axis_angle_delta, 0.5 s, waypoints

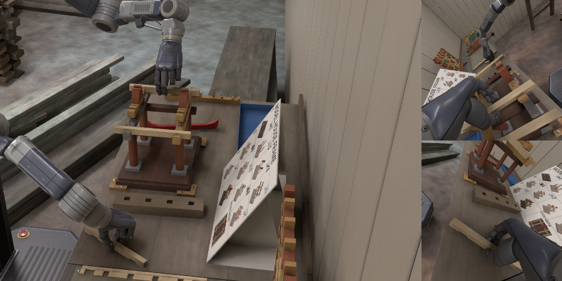R 479 -402 16, -1 0 -100, 51 86 0, 9, tips 15 35 124, 24 59 125, 6 59 125, -10 42 56, -22 42 51. L 522 65 232, 0 0 -100, -1 100 0, 28, tips 15 -26 124, 24 -68 126, 6 -68 125, -10 -40 66, -22 -39 59. Base. Camera 821 -1496 1026, -8 85 -52, 99 12 3

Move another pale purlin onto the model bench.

right position: 0.0 0.1 0.1; rotation: -0.35 -0.60 0.72 0.1; gripper: 0.0; thumb: 0.0 0.5 -0.1; index: -0.1 -0.3 0.0; middle: 0.0 -0.3 -0.1; ring: 0.0 0.0 0.0; little: 0.0 0.0 0.0
left position: 0.0 0.0 0.0; gripper: 1.7; thumb: 0.0 -0.5 0.0; index: 0.0 0.6 0.0; middle: 0.0 0.5 0.0; ring: 0.0 0.0 0.0; little: 0.0 0.0 0.0
base: 0.0 0.0 0.0
